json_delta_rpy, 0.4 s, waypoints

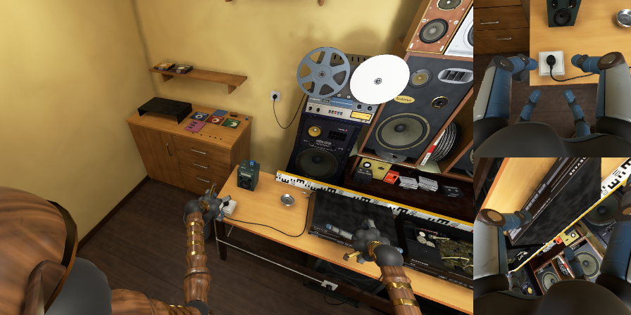R 786 -301 221, 69 1 -72, 72 -1 69, 100, tips 0 -66 179, 145 0 158, 0 53 179, -145 0 158. L 737 403 163, 69 -2 -72, 48 -74 47, 96, tips 0 63 179, 52 0 179, 0 -52 179, -52 0 179. Camera 115 31 1131, 69 29 -66, 39 -92 0

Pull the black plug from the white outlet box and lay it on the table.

{"right": {"position": {"x": 1.9, "y": -6.9, "z": -3.9}, "rotation": {"roll": 0.3, "pitch": -0.8, "yaw": -0.8}, "grip": 0.32, "thumb": {"thumb_x": 0.0, "thumb_y": 20.7, "thumb_z": 0.0}, "index": {"index_x": 0.3, "index_y": 0.0, "index_z": -0.2}, "middle": {"middle_x": 0.0, "middle_y": -20.3, "middle_z": 0.1}, "ring": {"ring_x": -0.3, "ring_y": 0.0, "ring_z": -0.2}}, "left": {"position": {"x": 7.5, "y": 1.4, "z": -2.5}, "rotation": {"roll": -1.2, "pitch": -1.0, "yaw": 2.5}, "grip": 0.33, "thumb": {"thumb_x": 0.0, "thumb_y": -20.3, "thumb_z": 0.0}, "index": {"index_x": -13.5, "index_y": 0.0, "index_z": 0.1}, "middle": {"middle_x": 0.0, "middle_y": 13.5, "middle_z": 0.1}, "ring": {"ring_x": 13.5, "ring_y": 0.0, "ring_z": 0.1}}}
